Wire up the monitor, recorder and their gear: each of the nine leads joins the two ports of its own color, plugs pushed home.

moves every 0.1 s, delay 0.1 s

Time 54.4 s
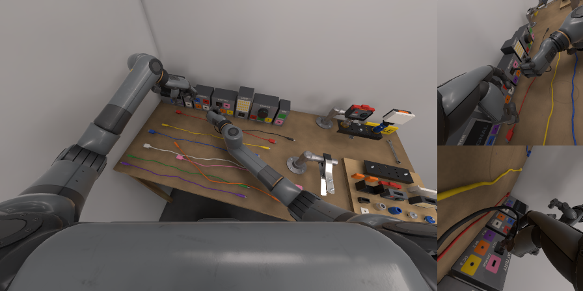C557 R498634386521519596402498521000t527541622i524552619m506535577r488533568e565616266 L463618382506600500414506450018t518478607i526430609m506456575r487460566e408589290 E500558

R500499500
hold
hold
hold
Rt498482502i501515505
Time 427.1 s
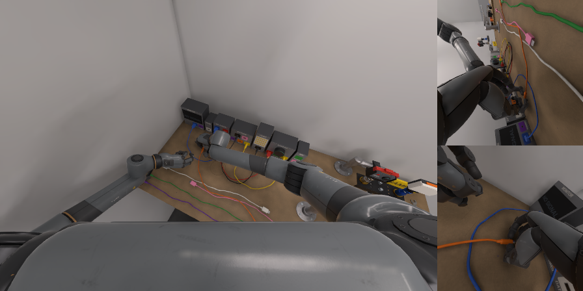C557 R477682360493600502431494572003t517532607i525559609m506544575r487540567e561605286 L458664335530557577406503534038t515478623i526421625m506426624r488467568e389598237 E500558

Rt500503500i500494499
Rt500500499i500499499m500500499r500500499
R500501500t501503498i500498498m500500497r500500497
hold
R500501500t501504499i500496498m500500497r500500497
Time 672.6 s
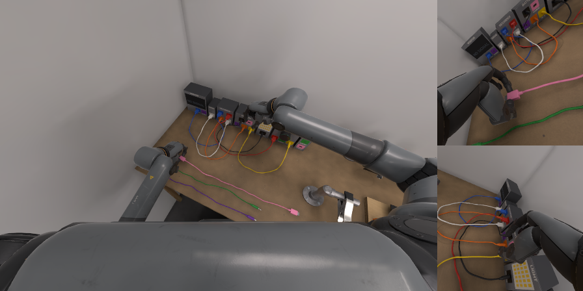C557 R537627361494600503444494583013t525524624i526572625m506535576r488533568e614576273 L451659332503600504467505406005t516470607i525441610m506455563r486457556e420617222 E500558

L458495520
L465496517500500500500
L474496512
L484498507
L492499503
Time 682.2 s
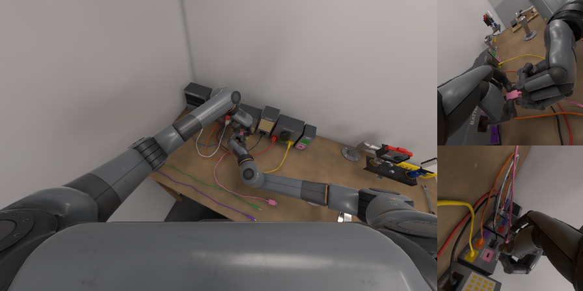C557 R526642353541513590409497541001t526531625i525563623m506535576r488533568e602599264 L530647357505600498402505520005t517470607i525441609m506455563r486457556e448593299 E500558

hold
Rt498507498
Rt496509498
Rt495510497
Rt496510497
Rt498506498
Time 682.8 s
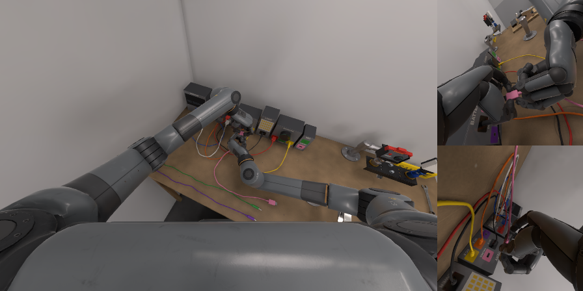C557 R526642353541513590409497541001t525532625i525563623m506535576r488533568e602599264 L530646357505600498402506520005t517470607i525441609m506455563r486457556e448593299 E500558

Rt499505499
Rt500505499
hold
Rt499506499
Rt497511498
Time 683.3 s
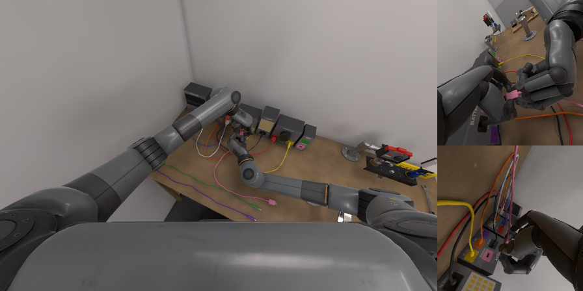C557 R526642353541513590409497541001t526531625i525563623m506535576r488533568e602599264 L530646357505600498402506520005t517470607i525441609m506455563r486457556e448593299 E500558

Rt496515496
Rt496519495
Rt495520494
R500498501t495521494
hold
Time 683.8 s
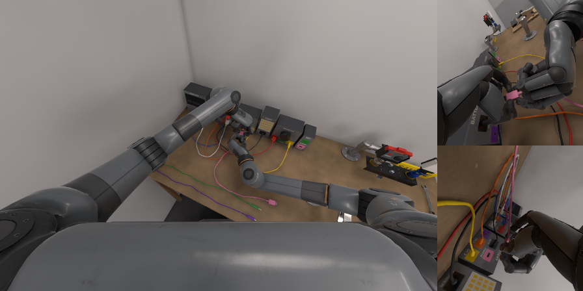C557 R526642353541513590409497542000t524534625i525565623m506535576r488533568e602599264 L530646357505600498402506520006t517471607i525441609m506455563r486457556e448593299 E500558

hold
L501501499
L501501500
hold
hold
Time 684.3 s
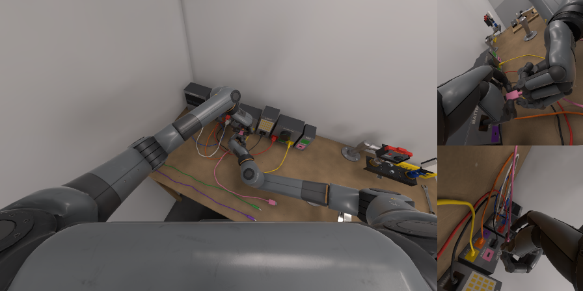C557 R526642353541513590409497542000t523536625i525566624m506535576r488533568e602599264 L530646358505600498402506520006t517471608i525442609m506455563r486457556e448592299 E500558

hold
L501501498t502494498i500506497
R499497500 L501500499t501500500i500501500
Lt500501500i500499500
R499497501 L501500500t500501499i500498500
L502500501t500502499i500497500
R499498501 L502498502t500503499i500497500
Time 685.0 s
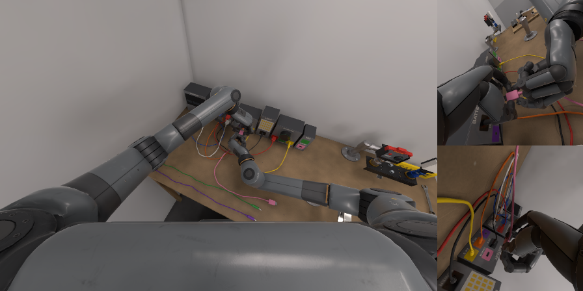C557 R526642353541513590409497542000t519537625i525567624m506535576r488533568e602599264 L530646358505600498402505520008t517473608i525441609m506455563r486457556e448592300 E500558

L502491503t500508499i501488500m500501504r500501504
L500483507t501513500i502486500m500500506r500501505
L486476518t501512500i501489500m500499507r500501505
L469473527500498500500t501505500m500500506r500501505
L456476531499492500500t500498500m500500505r500501505
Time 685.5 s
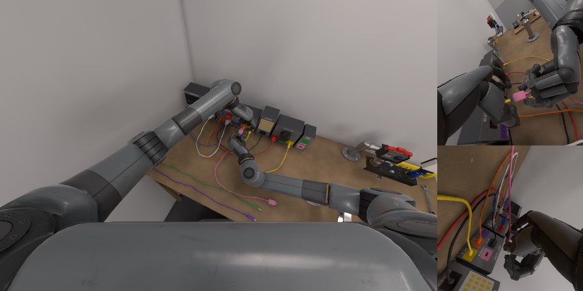C557 R526641353541513590409497541000t517538624i525568624m506535576r488533568e602599264 L528639362505600498402505521027t517485608i526426609m506456569r487458561e448588302 E500558

R500500501 L450482530499486499500t500496499m500501504r500501504
R505499508495502501500 L454488524500483499500
R511500518490504503500e504493507 L462493518499483500500r500500501
R518503529486505505500 L477496511499488500500r500500501
R521507534485505506500 L491500505500495501500
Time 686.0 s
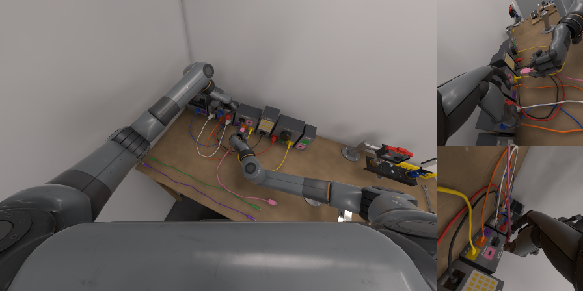C557 R529641357543520588410499544000t517538624i525568624m506535576r488533568e603597266 L505630377506600498400506496025t518483607i527425609m506456575r487460566e436587303 E500558

R516508525491504504500 L498501502
R507506512497502501500 L500500500500500500500
R501502503 L500500499
hold
hold
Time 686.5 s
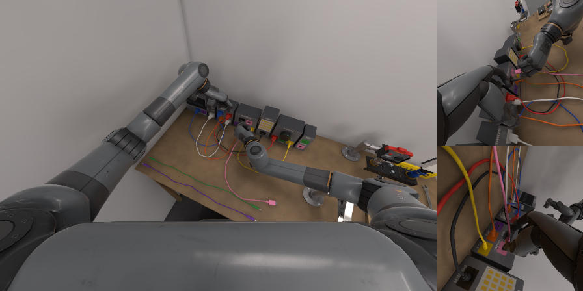C557 R535645367546535582413500549000t517538624i525568624m506535576r488533568e602595269 L502630378506600498401506492025t518482607i527425609m506456575r487460567e434587302 E500558

hold
Rt499496501i499495501
Rt498493501i499492499
Rt498490501i499492499
Ri500495499
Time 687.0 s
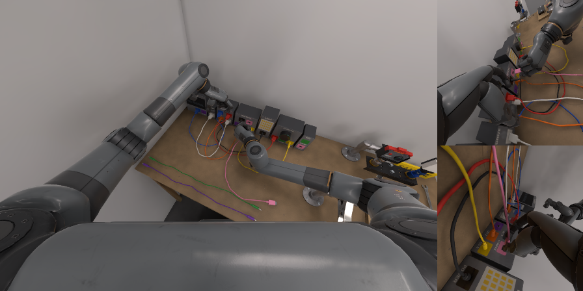C557 R535645367546535582413500549000t516534625i525566625m506535576r488533568e602595269 L502631378506600498401506492025t518482607i527425609m506456575r487460567e434587302 E500558

Rt501500499
Rt502507498i500498500
Rt502509499i500497500
R500500500t502513499
Rt501510499
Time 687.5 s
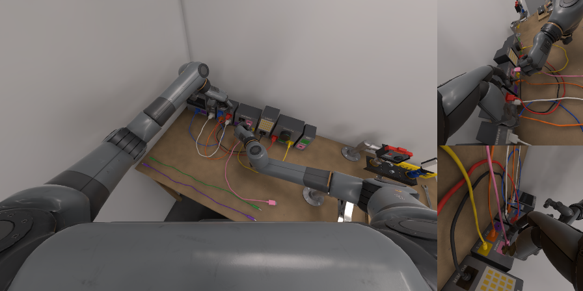C557 R535645367546535582413500549001t516531625i525562625m506535576r488533568e602595269 L502631378506600498401506492025t518482607i527425609m506456575r487460567e434587302 E500558

Rt502512498
Rt502514497
Rt503515496i499494499
Rt503513496
hold
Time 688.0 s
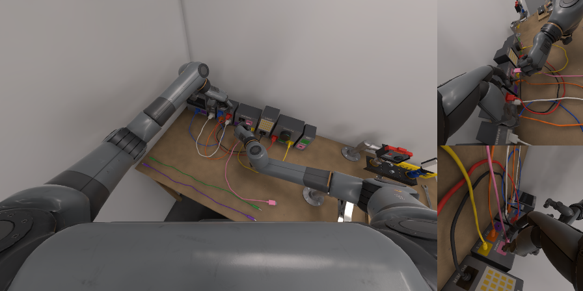C557 R535645367546535582413500549000t516536625i525566626m506535577r488533568e602595269 L502630378506600498401506492025t518482607i527425609m506456575r487460567e434587302 E500558

hold
hold
R501500500498499505500t500496500i499491498
R501500499497498511500t499494501i499492499
R502500499496498512500t500493500i500494499
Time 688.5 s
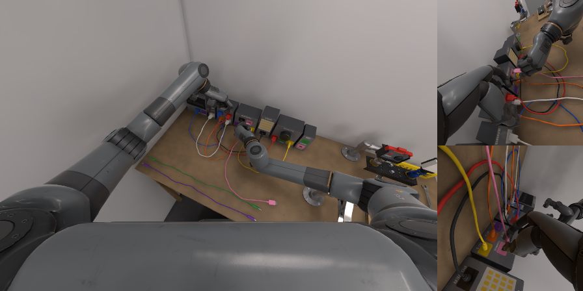C557 R535645367544537582413498548000t516536625i525567626m506535577r488533568e603595269 L502631378506600498401506492025t518482607i527425609m506456575r487460567e434587302 E500558

R502500499496499512500t501498500i500496500
R502499500497499512500t502503499
R502499500497498513500t502509499i500497500e506495495
R502500500496498513500
R502500500497498511500
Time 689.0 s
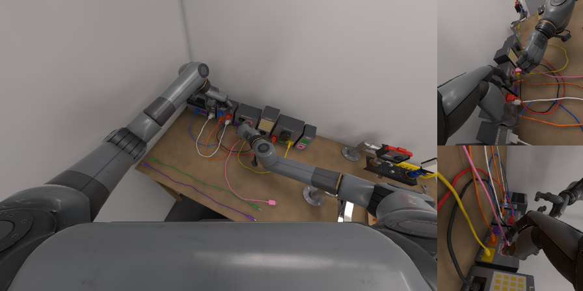C557 R536645367531552580414481546001t517531625i525562627m506535576r488533568e607593265 L502631378506600498401506492025t518482607i527425609m506456575r487460567e434587302 E500558

R501501499498499506500t500505499
Rt499507499
R500499500t499509498
Rt500511497
Rt502512497
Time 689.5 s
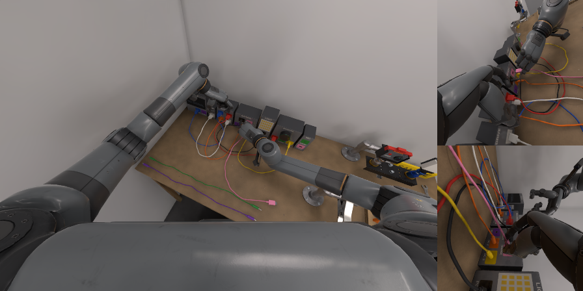C557 R536646367524557578415473546000t515533625i525564627m506535576r488533568e608593263 L502631378506600498401506492025t518482607i527425609m506456575r487460567e434587302 E500558

Rt504512497
hold
R500500501500500502500
R500499502499499505500
R500499503499499506500
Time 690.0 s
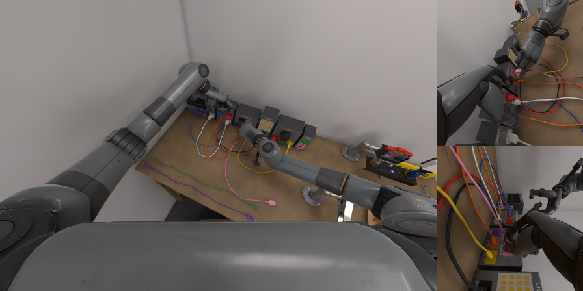C557 R536646367524557578416472546000t516537625i525566628m506535576r488533568e607593263 L502631378506600498401506492025t518482607i527425609m506456575r487460567e434587302 E500558

R501499503499499506500
R501499503499499504500
R501500503499500502500
R501500504
R502500503
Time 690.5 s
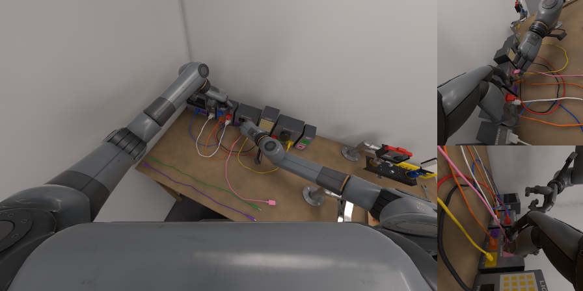C557 R536646369518561578418466545000t516537624i525567628m506535576r488533568e607594262 L502631378506600498401506492025t518482607i527425609m506456575r487460567e434587302 E500558

R502499503
R502499503
R502500503
hold
R501500502
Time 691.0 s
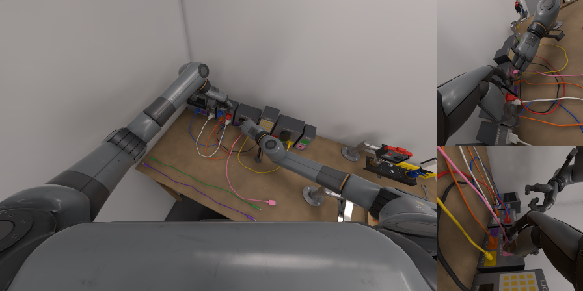C557 R537646370517561577418466545000t517537625i525567628m506535576r488533568e607594263 L502631378506600498401506492025t518482607i527425609m506456575r487460567e434587303 E500558

hold
Rt499498501i499495499
Rt498496501i499488497
Rt498495501
Rt498499500
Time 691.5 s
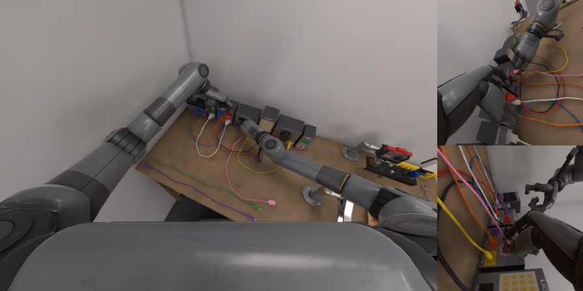C557 R537646370517561577418466545001t515531626i525562627m506535576r488533568e607594263 L502631378506600498401506492025t518482607i527425609m506456575r487460567e434587303 E500558

Rt500504499
Rt502510497i500493498
Rt503514495i499493497
Rt505518494i499492497
hold
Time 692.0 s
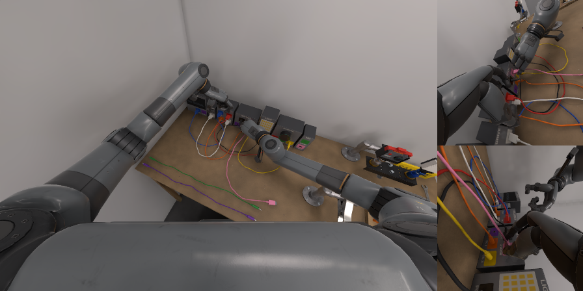C557 R537646371518561577418466545000t515532625i525561626m506535576r488533568e607594263 L502631378506600498401506492025t518482607i527425609m506456575r487460567e434587302 E500558

Rt502503501
Rt502504502
Rt503505501
Rt503511499
Rt504511498i500495498
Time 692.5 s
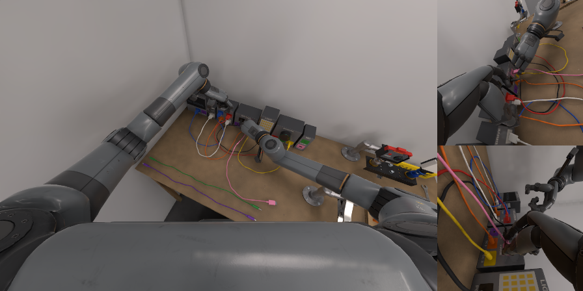C557 R537645371518561577418466545001t516530627i525560625m506535577r488533568e607594263 L502631378506600498401506492025t518482607i527425609m506456575r487460567e434587303 E500558

Rt508484498i499487494
Rt509487497
Rt504490497i499488495
Rt493502497i500497499
Rt488498497i500496498
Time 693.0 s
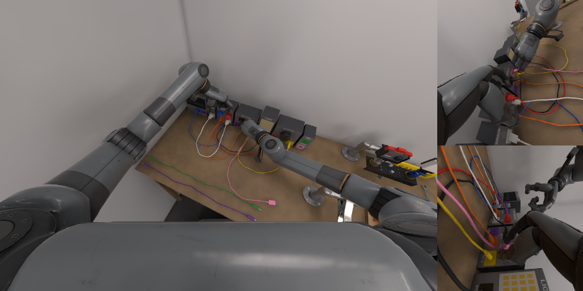C557 R537646371518561577418466545007t523518624i524548620m506535576r488533568e607594263 L502631378506600498401506492025t518482607i527425609m506456575r487460567e434587302 E500558

Rt484501495i500495497
Rt486504494i500494496
Rt498504497
Rt509504498i500497498
Rt512503499i500497498
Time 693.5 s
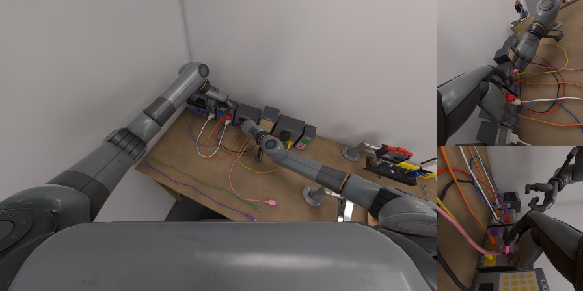C557 R537646371518561577418466545001t507522618i523543617m506535576r488533568e607594263 L502631378506600498401506492025t518482607i527425609m506456575r487460567e434587302 E500558

Rt507503499
Rt502502499
hold
Rt499500500
hold
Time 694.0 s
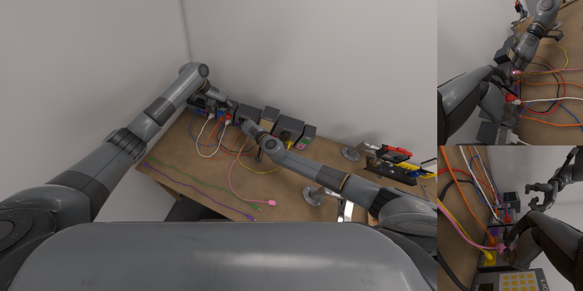C557 R537646371518561577418466545000t516525617i523540615m506535576r488533568e607594263 L502631378506600498401506492025t518482607i527425609m506456575r487460567e434587302 E500558

hold
R499498495
R498496489
R498491478
R499485468e517485486
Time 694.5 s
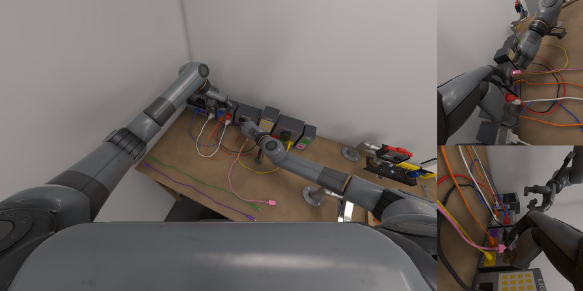C557 R537644367518561577418466545000t515525617i523540615m506535576r488533568e608594261 L502631378506600498401506492025t518482607i527425609m506456575r487460567e434587302 E500558

R508478465
R519472468
R525471470
R526471471
R522474475
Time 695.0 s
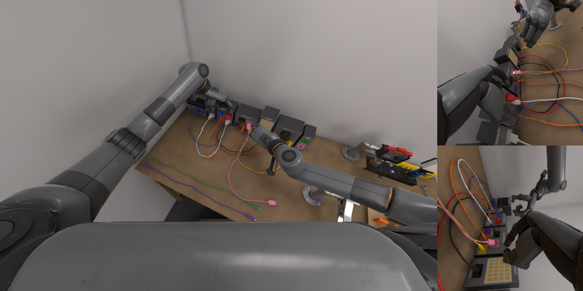C557 R544631349517561577418466545000t515525617i523540615m506535576r488533568e620580250 L502631378506600498401506492025t518482607i527425609m506456575r487460567e434587302 E500558

R516480481
R510487489e507475493
R505494495
hold
R501500500
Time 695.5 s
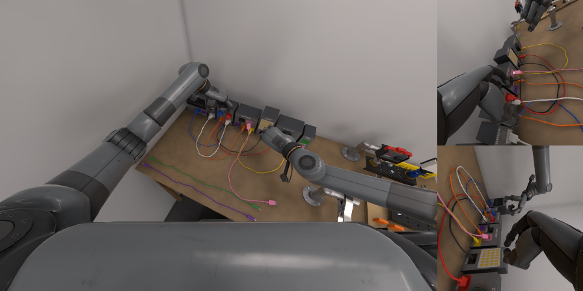C557 R551623342517561578418466545000t515525617i523540615m506535576r488533568e626564243 L502631378506600498401506492025t518482607i527425609m506456575r487460567e434587302 E500558

hold
hold
Rt502497503i500508505
Rt510501506i502519508
Rt509501506
Ri502516504
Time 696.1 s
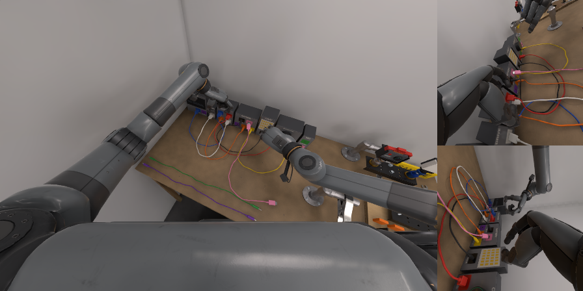C557 R551623342518560578418466545004t520523622i524552621m506535576r488533568e626564243 L502631378506600498401506492025t518482607i527425609m506456575r487460567e434587302 E500558

Rt502501501i501516502
Rt501500500
Ri501508501
hold
hold
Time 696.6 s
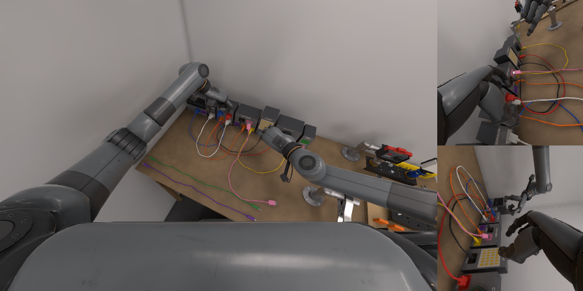C557 R551623342518560578418466545012t525525624i526571624m506535576r488533568e626564243 L502631378506600498401506492025t518482607i527425609m506456575r487460567e434587302 E500558

R498503502501499497500
R495507506503498493500
R491513511506496488500
R486519514508494483500
R482523517509493480500
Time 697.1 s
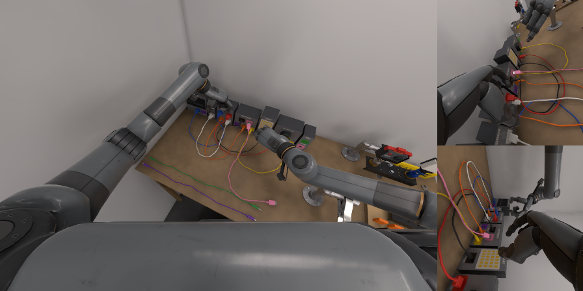C557 R548627345522553582412475540013t525524624i526572625m506535576r488533568e624570246 L502631378506600498401506492025t518482607i527425609m506456575r487460567e434587302 E500558

R480525519510492478500
R481526519510492477500
R482526519510492477500
R485526523509493479500e480520525
R491526526507494484500e481515524
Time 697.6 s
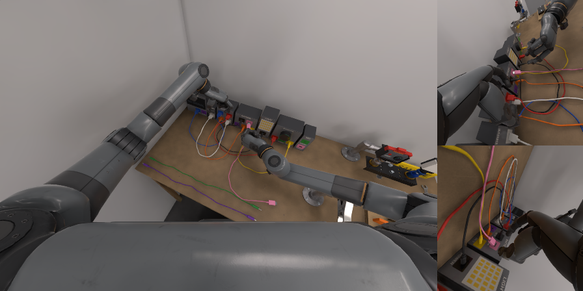C557 R538641357526525593404509525013t525524624i526572625m506535576r488533568e615586257 L502631378506600498401506492025t518482607i527425609m506456575r487460567e434587302 E500558

R498521525504496491500e486510518
R504515521
R505507513500500499500
R502502505
R500500501
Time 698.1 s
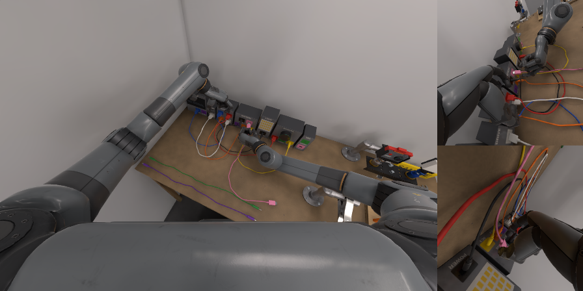C557 R538648367525517595404520522013t525524624i526572625m506535576r488533568e607591266 L502631378506600498401506492025t518482607i527425609m506456575r487460567e434587302 E500558

hold
hold
R501501503
R502502506
R502502507
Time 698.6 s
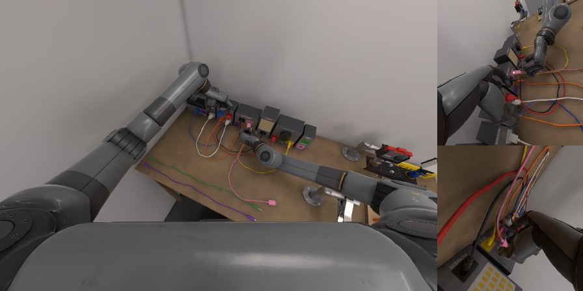C557 R538649369525517595404520522013t525524624i526572625m506535576r488533568e607591267 L502631378506600498401506492025t518482607i527425609m506456575r487460567e434587302 E500558

R501502506
R501502504
hold
hold
hold
Rt500512501i499490501
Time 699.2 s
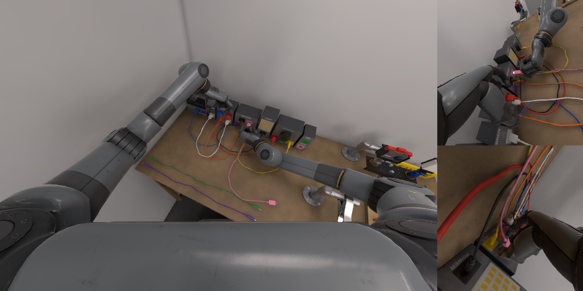C557 R539650371525517595404520522013t525524624i526572625m506535576r488533568e606592268 L502631378506600498401506492025t518482607i527425609m506456575r487460567e434587302 E500558

Rt500512500i498479493
Ri498479493
Rt500506499i498479491
Rt500514497i498480490
Rt500521495i498480490
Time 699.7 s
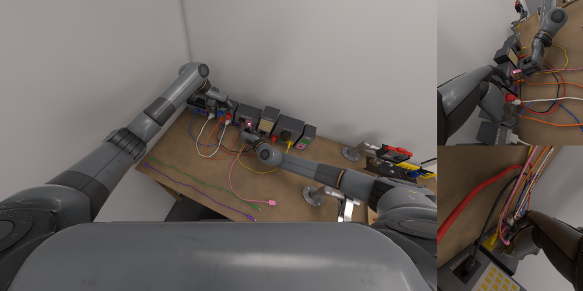C557 R539650371525517595404520522003t524527626i524557622m506535576r488533568e606592268 L502631378506600498401506492025t518482607i527425609m506456575r487460567e434587302 E500558

Rt501530491i498481489
Rt503536487
Rt505540485
Rt506541483i498479489
hold
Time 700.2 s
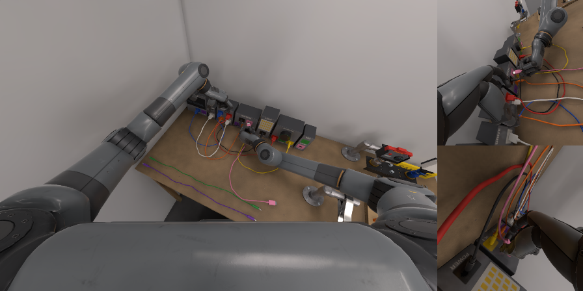C557 R539650371525517595404520522000t523532625i525560622m506535576r488533568e606592268 L502631378506600498401506492025t518482607i527425609m506456575r487460567e434587302 E500558

hold
hold
R499499499
R498499497499502502500
R497499496498504503500
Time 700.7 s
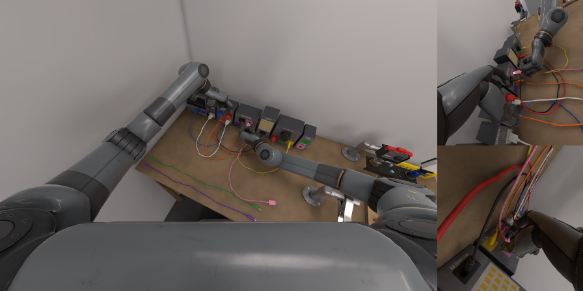C557 R539650371525517595404520522000t524535625i525563623m506535576r488533568e606592268 L502631378506600498401506492025t518482607i527425609m506456575r487460567e434587302 E500558

R496498497496506505500
R496497499495508507500
R496496499495510508500
R497497499494510508500
R497497500494510508500
